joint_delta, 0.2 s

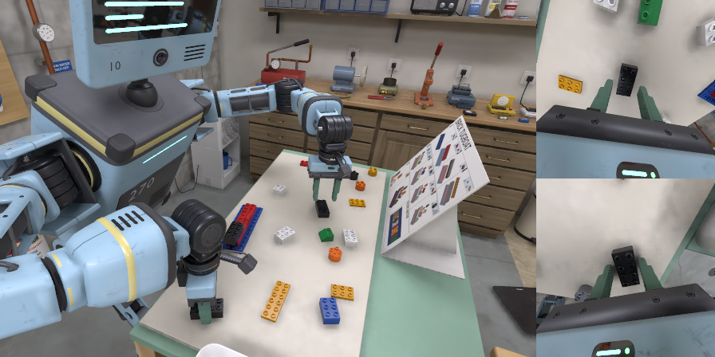R joints 134 55 -107 126 -86 82 42, 414 -235 28, 0 -1 -100, 46 -89 1, 44. L joints 128 35 -95 91 -83 90 -12, 554 186 70, 0 0 -100, -92 -38 0, 44. Torso joints 383. Base. Camera 661 -563 571, -30 80 -52, 93 37 3

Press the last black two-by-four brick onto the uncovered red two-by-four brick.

R500500501500501501500460
